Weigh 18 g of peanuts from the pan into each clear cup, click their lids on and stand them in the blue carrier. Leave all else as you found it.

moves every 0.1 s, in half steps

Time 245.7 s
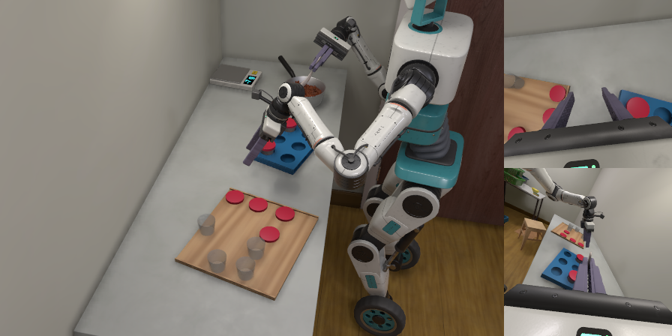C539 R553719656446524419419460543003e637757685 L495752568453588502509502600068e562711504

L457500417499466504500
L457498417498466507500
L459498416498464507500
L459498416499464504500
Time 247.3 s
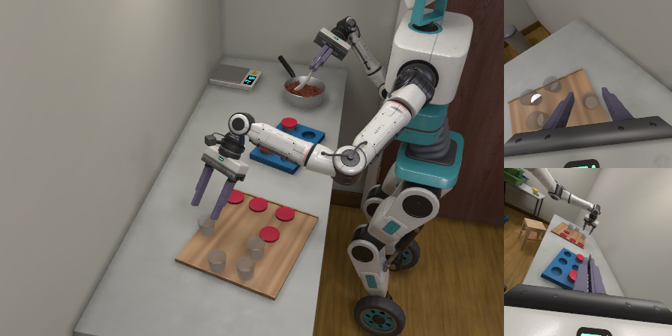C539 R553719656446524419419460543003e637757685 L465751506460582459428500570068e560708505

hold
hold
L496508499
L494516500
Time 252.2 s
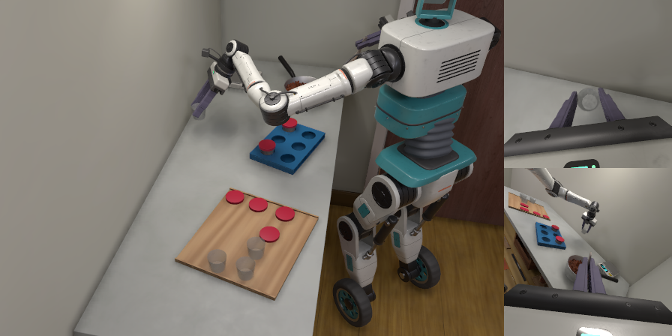C539 R603719703408524470462460584003e686757675 L449749636443582491486501599051e515707573

R498500501 B500500454
L499500498 B500500464
R498500499 B500500475
B500500486
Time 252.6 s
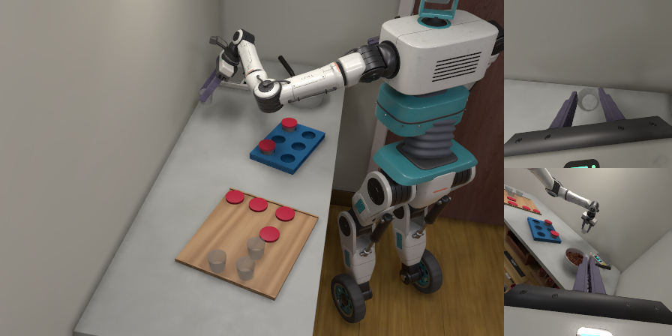C539 R614719708405524481472460587003e694757670 L454749659442582498498501600051e512707588

R498500499 L499500496502500499500
hold
hold
hold
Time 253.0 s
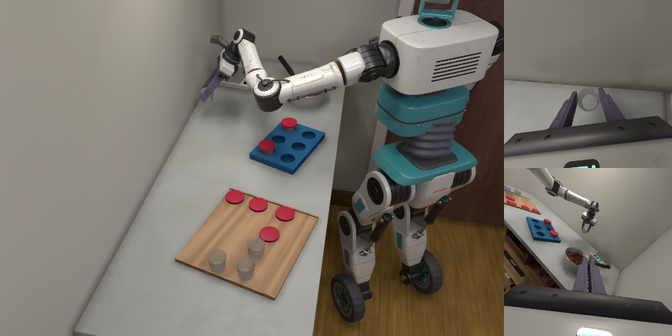C539 R614719708405524481473460588003e694757669 L454749660442582499498500600051e512706589

hold
L505500511500504500500
L510500528500510500500
L520502555500518500500
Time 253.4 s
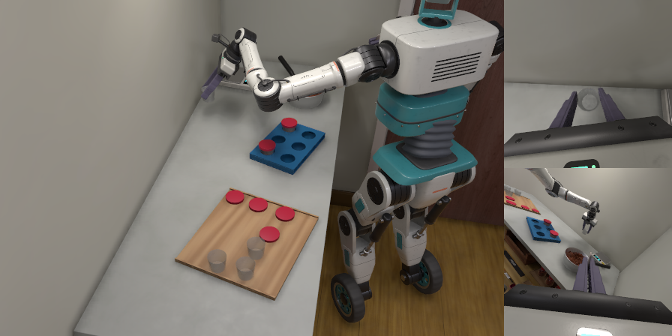C539 R614719708405524481473460588003e694757669 L456749664442582502504500600051e512707590

L531502576500526500500
L536500594500532500500
L540502601500536500500
L543502604500536500500
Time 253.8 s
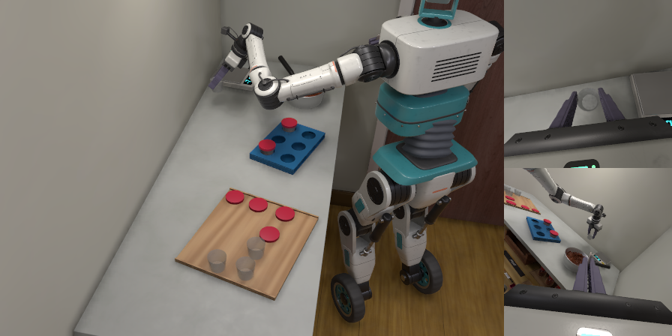C539 R614719708405524482473460588003e694757669 L464750685445582516528500596051e513712601

L543502604500536500500
L543502604502536499500
L543502604502536501500
L543500604502536501500
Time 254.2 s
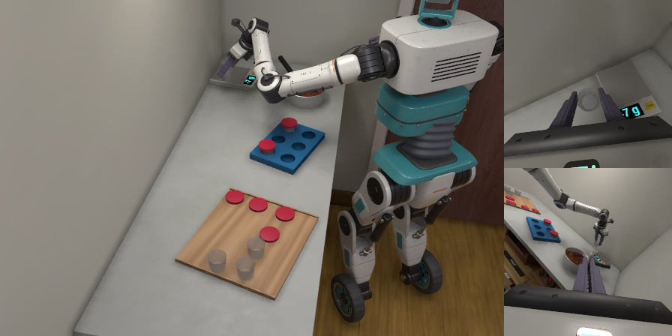C539 R614719708405524482473460588003e694757669 L473750708451582530553500585051e516714614

L543500604500536500500
L542504600500536500500
L539512591502532499500
L525530557502520499500
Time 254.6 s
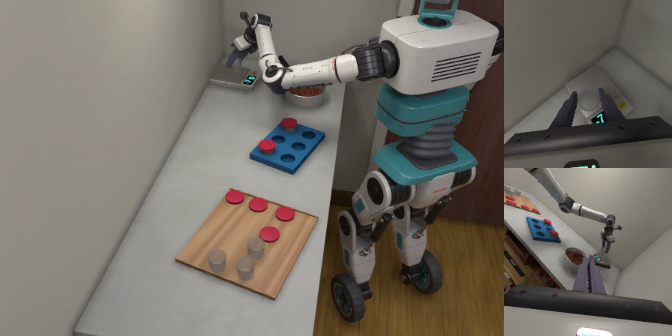C539 R614719708405524482473460588003e694757669 L482752729460582541572500569051e521714628

L511546524
L501544504500502500500
L500532500
L499514498
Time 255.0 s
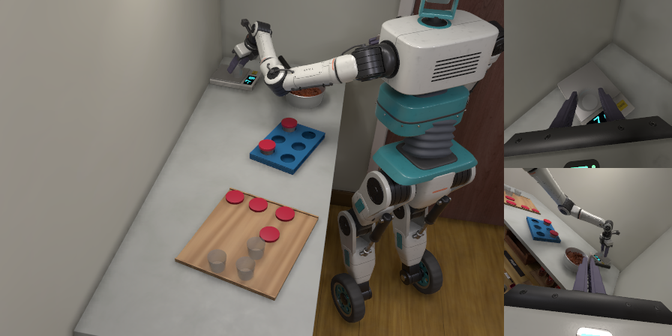C539 R614719708405524481473460588003e694757669 L483760730461582542574500568051e523717629

hold
L499500498
hold
L500500500500500500516
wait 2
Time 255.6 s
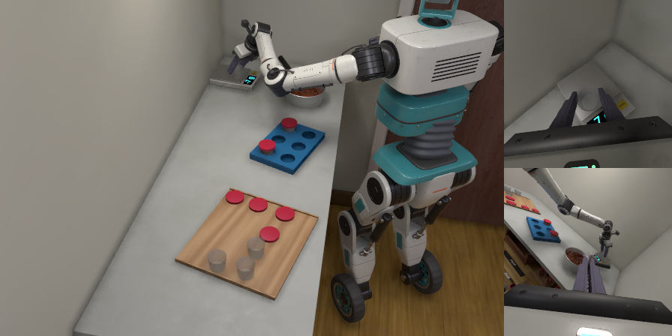C539 R614719708405524481473460588003e694757669 L482760730461582542574500568051e523717629

hold
hold
hold
L500498500
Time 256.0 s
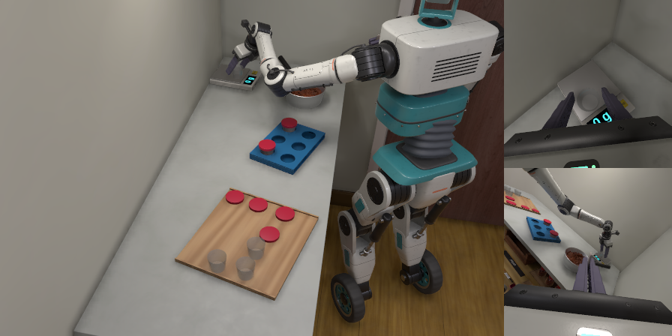C539 R614719708405524481473460588003e694757669 L482760730461582542574500568067e523717629

L500490500
L502480499
L504466493
L510456483
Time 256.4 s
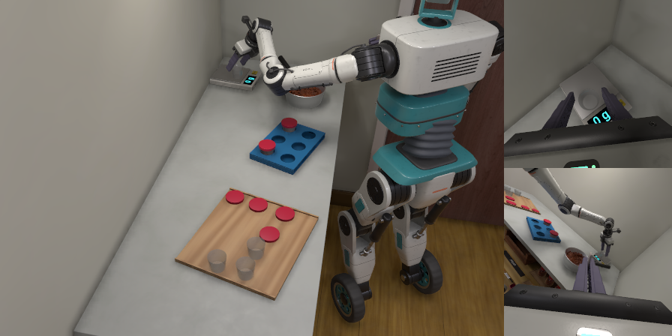C539 R614719708405524481473460588003e694757669 L483756729461582542574500568067e522716628

L522458462
L533470442500498500500
L535486434
L535498440
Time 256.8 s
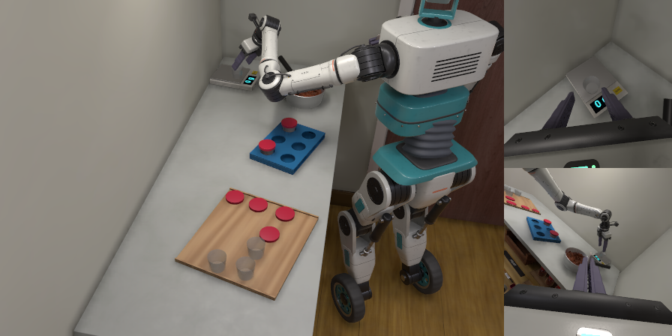C539 R614719708405524481473460588003e694757669 L490749717460582542573500568067e518715618

L527502457
L515502473
L507502488
hold
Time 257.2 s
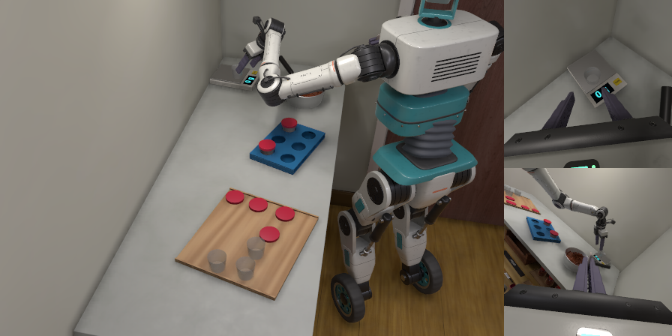C539 R614719708405524481473460588003e694757669 L493749712461582542573500568067e516715612

L500502500500498500500
hold
hold
B500500501
B500500506
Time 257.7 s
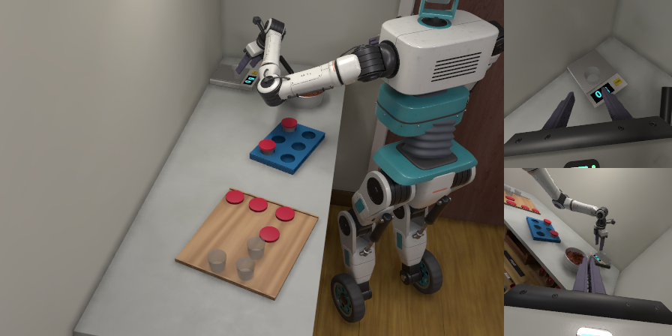C539 R614719708405524481473460588003e694757669 L493749712460582542572500569067e516716612

B500500516
B500500527
R498500499 L499500496 B500500538
B500500548
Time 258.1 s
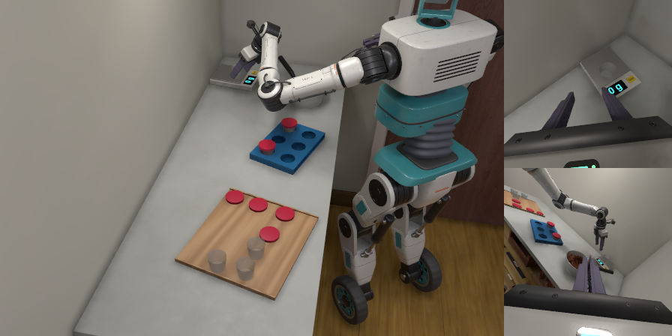C539 R607719705406524474466460585003e689757673 L486749699457582538567500574067e516716601

L498500499 B500500557
L498500499 B500500564
L499500498 B500500569
R499500498 B500500573
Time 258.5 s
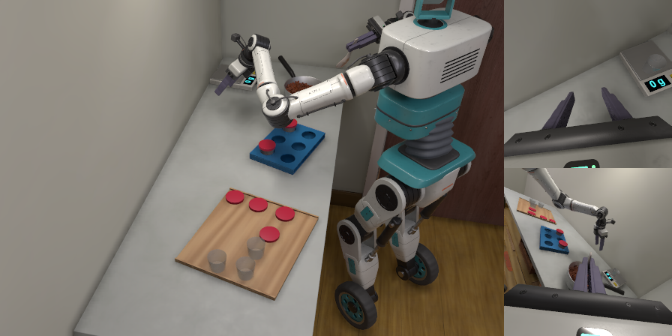C539 R591719697412524459453460579003e676757680 L472749671451582531554500584067e520715576

B500500576
B500500578
B500500577
B500500573
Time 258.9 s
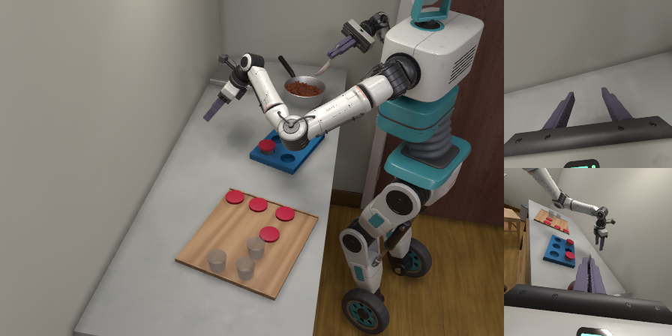C539 R570720679426524437434460563003e658757685 L462749624445582517530500595067e531715547

B500500569
B500500563
B500500556
R501500502 B500500547
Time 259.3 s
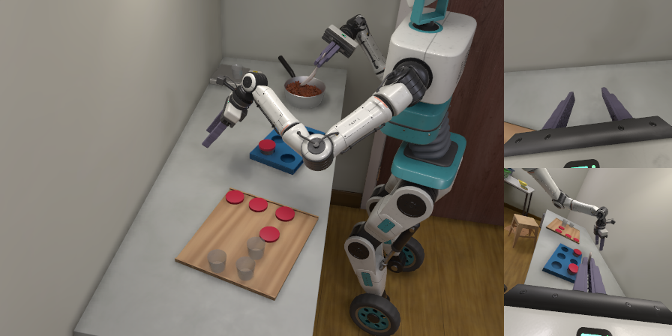C539 R557719663439524424423460549003e643757685 L463749587443582506511500599067e545715526

L501500502 B500500538
B500500527
R501500502 L499500502 B500500516
L499500504
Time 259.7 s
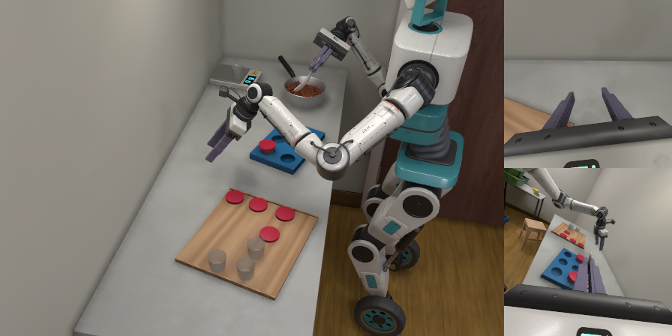C539 R553719655446524419419460542003e636757685 L465749572442582501502500600067e553716518

R501500502
hold
hold
R507500508500502500500
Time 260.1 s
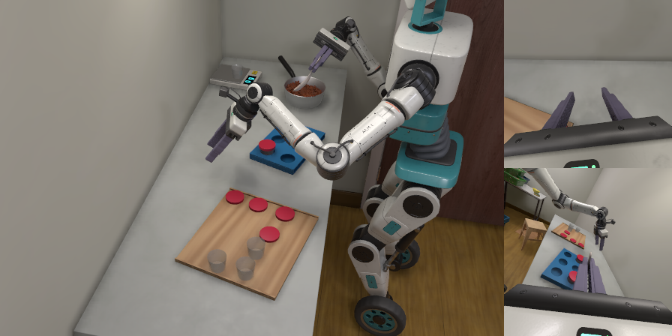C539 R553719655446524419419460542003e636757685 L465749572442582501502500600067e553716518

R515500523500506500500
R529500542500510500500
R542498559500514500500
R547500569498518499500e566504533
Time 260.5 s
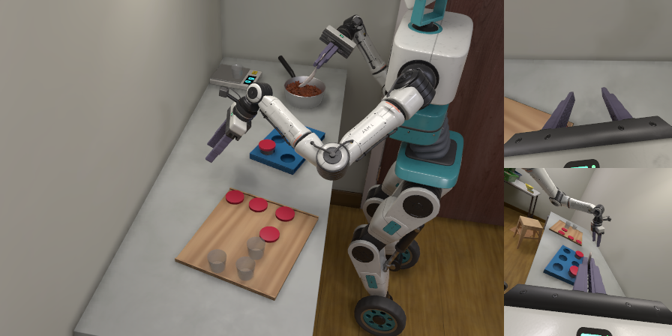C539 R559719664440524424422460548003e643758687 L465749572442582501502500600067e553716518

R542502567494520493500e565502531
R520504546487520483500e541500511
R497510524478522473500e515502494
R480516510472522469500
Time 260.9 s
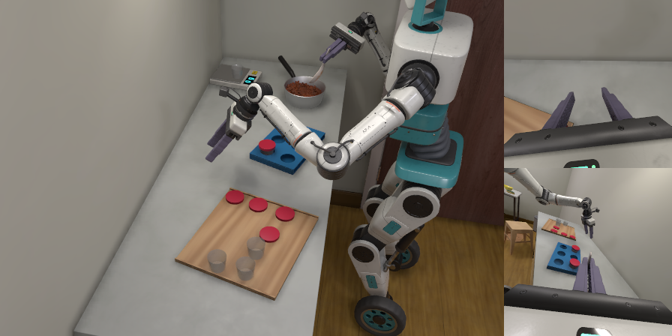C539 R564721674432525431427475564003e653758691 L465749572442582501502500600067e553716518

R476522505473518470500
R482540503482512480500
R490556503491508490500
R497558503
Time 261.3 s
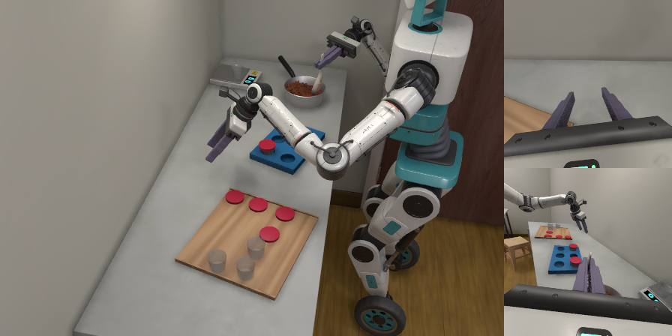C539 R560729675429526435432497573003e655760686 L465749572442582501502500600067e553716518

R499550502
R499534502508500506500
R498520501517500514500
R500516500522500519500e516502477
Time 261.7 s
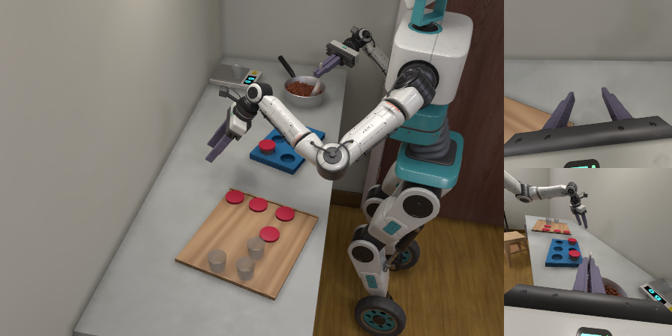C539 R560737676427526437433489573003e660760682 L465749572442582501502500600067e553716518

R500516500526500524500e519502472
R500518500526500526500e522502475
R499518502526500524500e521502479
R491514511520500517500
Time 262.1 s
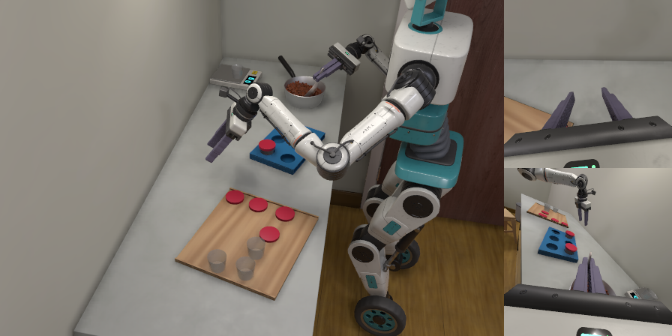C539 R560741676423524441437463568003e665761676 L465750572442582501502500600067e553716518

R484512517514500513500
R479510521512500511500
R478510523509500508500
R480510523509500508500
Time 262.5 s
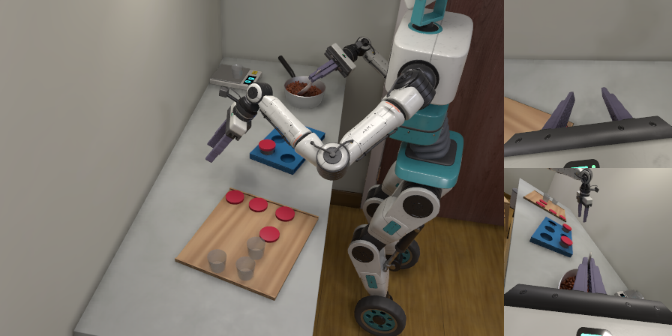C539 R555743680421523443440452564003e663761678 L465749572442582501502500600067e553716518

R484510517511502509500
R499514502517502514500
R513518488523500520500
R517520480526500524500
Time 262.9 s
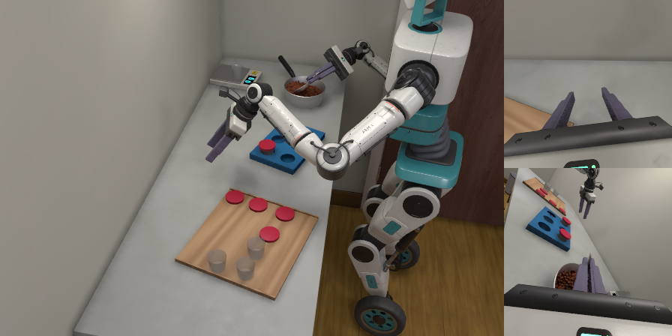C539 R555746681418520446446438557003e665761675 L465749572442582501502500600067e553716518

R515516481523500522500
R511488488515500514500e514498477
R507458494508500506500e496500499
R506454492508500506500
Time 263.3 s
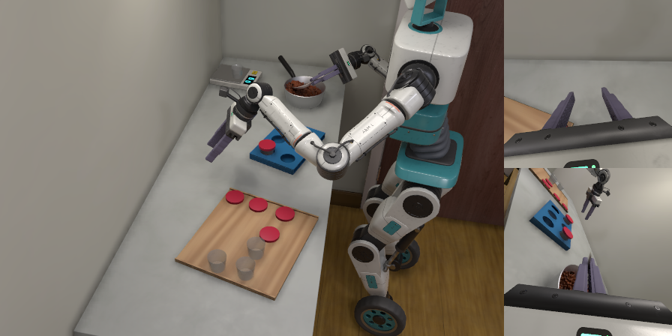C539 R557745678416517449454426550003e669761670 L465749572442582501502500600067e553716518

R511470488512498511500
R517496480523498522500
R522518475532500532500
R522530477538500537500
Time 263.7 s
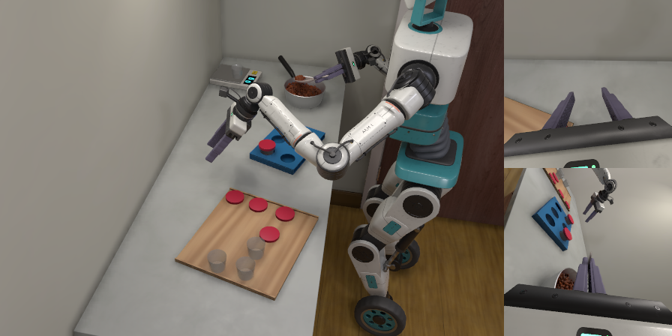C539 R561742674414513451467412535003e675760664 L465749572442582501502500600067e553716518

R519532480539500534500
R513530486534500530500e533486472
R506524492526500524500e530490495
R503516497517500516500e520494503
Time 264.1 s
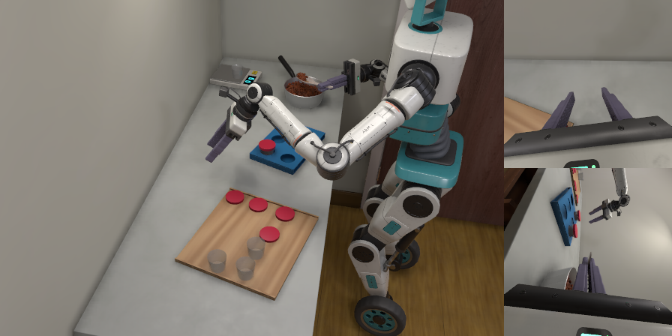C539 R564748671412504453489401512003e683757658 L465749572442582501502500600067e553716518

R501510498511500509500e508498500
R502504499506500505500
hold
R500500500
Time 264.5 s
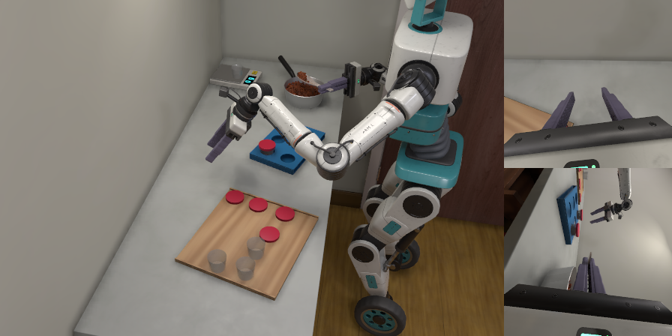C539 R564750671411503454493400507003e684756658 L465750572442582501502500600067e553716518

hold
hold
hold
hold
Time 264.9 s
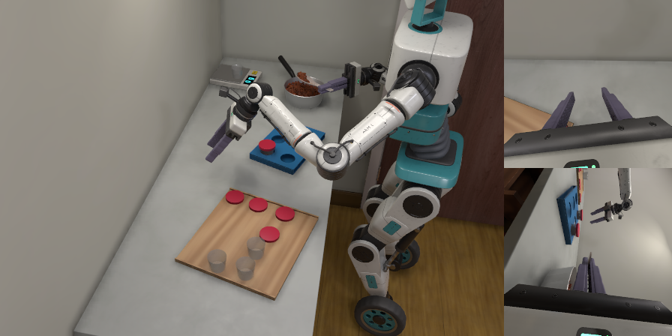C539 R564750671412503454493400507003e684756658 L465749572442582501502500600067e553716518

hold
hold
hold
hold
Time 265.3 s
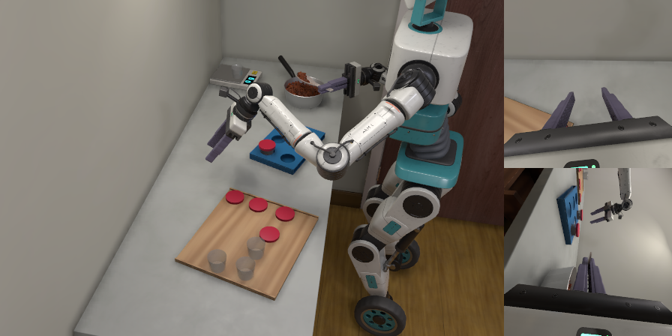C539 R564750671412503454493400507003e684756658 L465749572442582501502500600067e553716518

R492496502
R481488508499502498500
R464478513497504497500
R447468518493506496500
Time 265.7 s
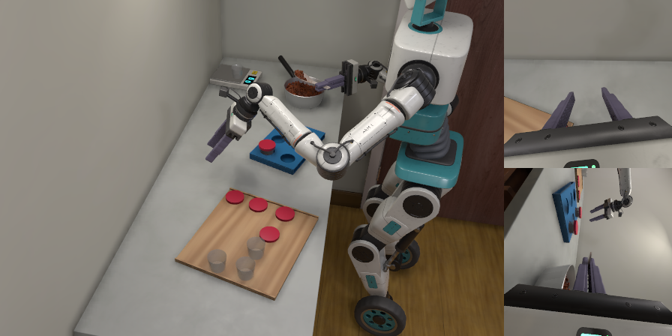C539 R560747672411503455492401508003e681758660 L465749572442582501502500600067e553716518

R430460523490506495500
R420454527490508493500e420518532
R415458531491510492500e410512528
R413466532490510493500e409506524
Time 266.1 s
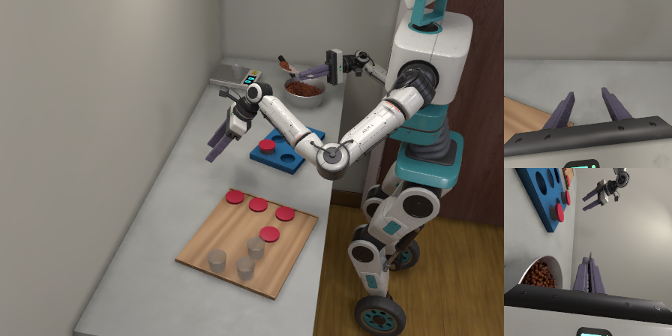C539 R543738678409505459487402516003e664761668 L465749572442582501502500600067e553716518

R411476532490510493500
R410488533490510493500
R410498533490510493500
R411506532490510493500
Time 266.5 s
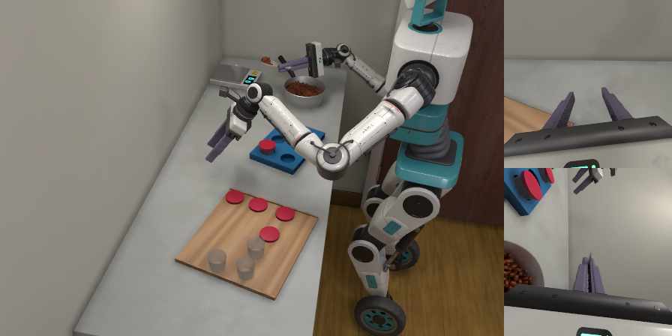C539 R523735685407507465484405525003e645760673 L465749572442582501502500600067e553716518

R412510534489510491500
R412510534489510491500
R412510534489510491500e426472509
R416508533486510489500
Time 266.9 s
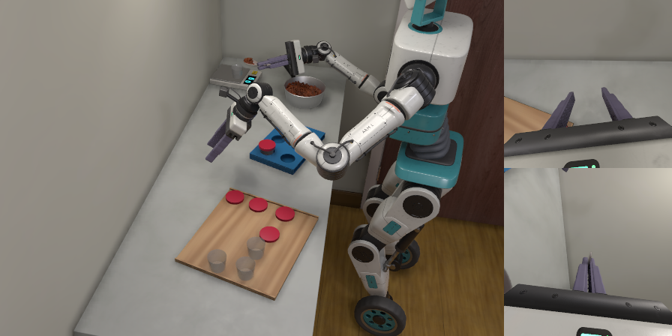C539 R503736692405510470480409535003e628755677 L465749572442582501502500600067e553716518

R436502531477508486500
R458494529470504482500
R475488528465502479500
R482484530460502476500
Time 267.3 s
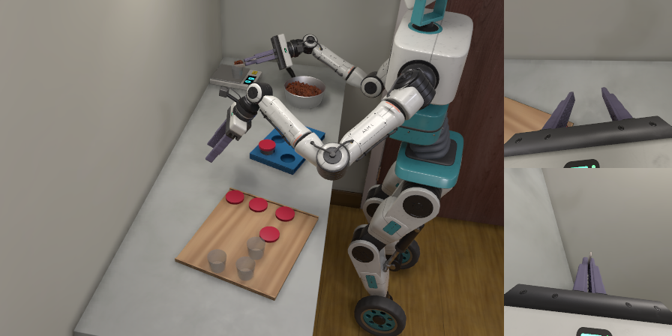C539 R493735698406515471471419551003e616748681 L465749572442582501502500600067e553716518

R486482529460500478500
R485480527465500479500
R485478527467500480500
R485478527468500482500
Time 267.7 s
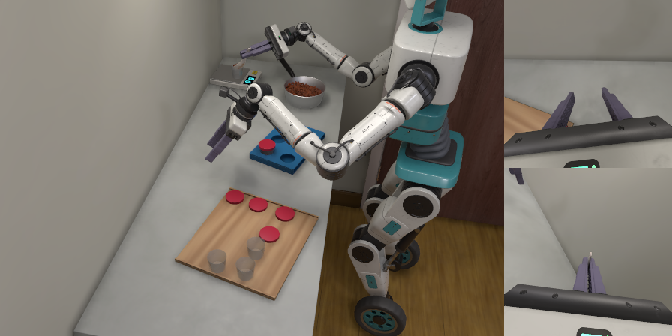C539 R489730705409522465459446573003e608741688 L465749572442582501502500600067e553716518

R486478529470500484500
R484480530473502485500
R484482532473502485500
R484484530472500483500
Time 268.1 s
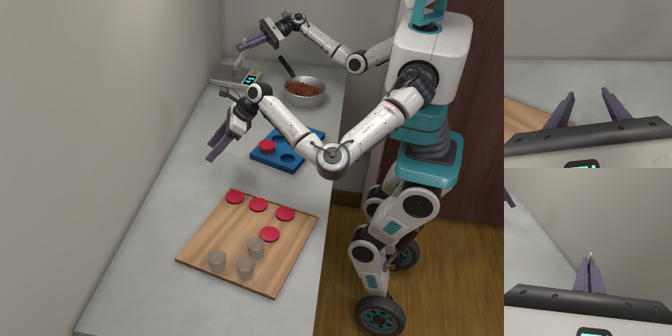C539 R486727711411524461454466582003e602731694 L465749572442582501502500600067e553716518

R482486530472500483500
R482488532473500485500
R486490529475502486500
R488494522480502489500
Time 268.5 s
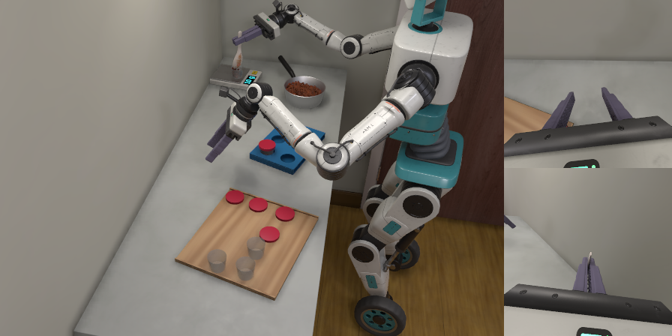C539 R482723718415526454451493587003e598719703 L465749572442582501502500600067e553716518

R492496515488500493500
R496498509493500496500
R499500504
hold
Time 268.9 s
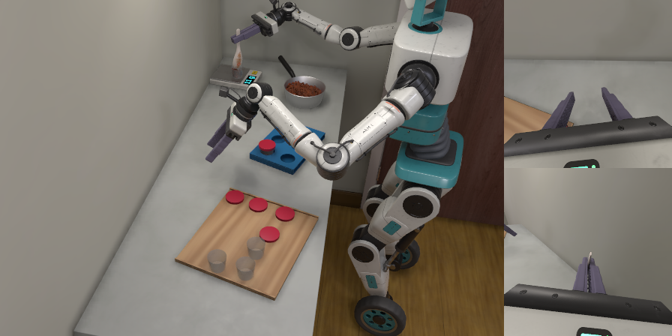C539 R481723720416525453451500587003e596713706 L465749572442582501502500600067e553716518

hold
R501490496504500501500
R507478488509500504500
R520464475515498508500e504540470
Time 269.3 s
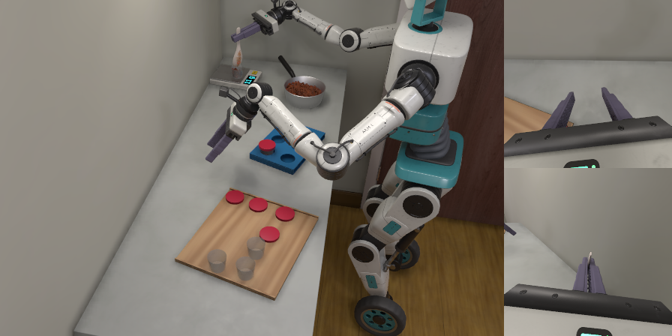C539 R481720719415526454452497587003e597716704 L465749572442582501502500600067e553716518

R537458464518496511500
R568470453515492510500
R594490443511486509500
R606502442509482508500e547572469
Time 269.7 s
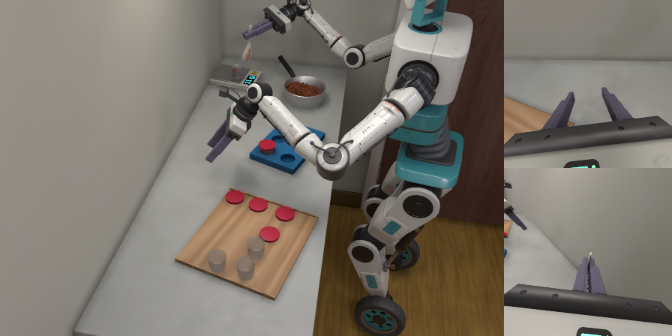C539 R495714710415526453448483584003e603731696 L465749572442582501502500600067e553716518

R608506441507480508500e547562469
R610506443507480508500e548556473
R611508445508482506500e552552477
R611508445508482506500
